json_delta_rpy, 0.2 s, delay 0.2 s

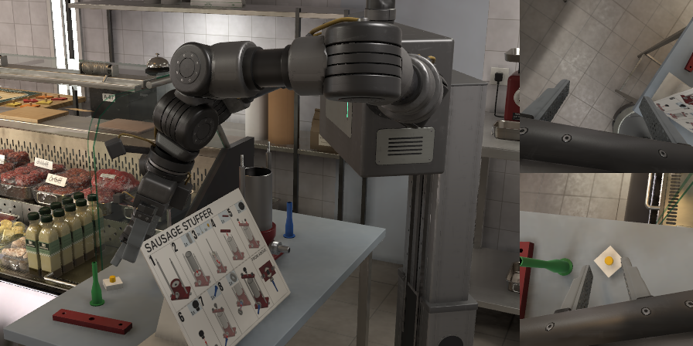R 630 -282 85, 53 -14 -84, -26 -96 0, 40. L 556 418 412, 36 -10 -93, -26 -97 0, 98. Base. Camera 530 1481 842, -14 -95 -29, -99 15 0

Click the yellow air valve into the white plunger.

{"right": {"position": {"x": 2.8, "y": -0.9, "z": -7.7}}}
